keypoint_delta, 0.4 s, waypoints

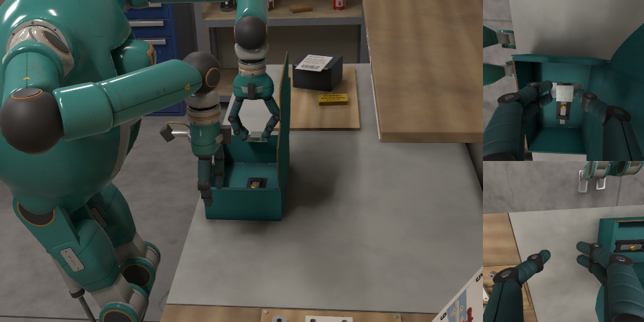R -96 658 1074, -1 100 0, 12 0 99, 40, tips 0 -29 145, 12 28 146, -12 28 147. L -8 693 1372, -1 100 1, 99 1 -13, 33, tips 0 25 145, 12 -25 147, -12 -25 147. Base. Camera 1602, -3 49 87, 100 6 0

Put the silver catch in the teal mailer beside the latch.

R500500500501500505500500496t500500500i500500500m500500500 L501555490486499501515500497t500484494i500513496m500513496 B500500500
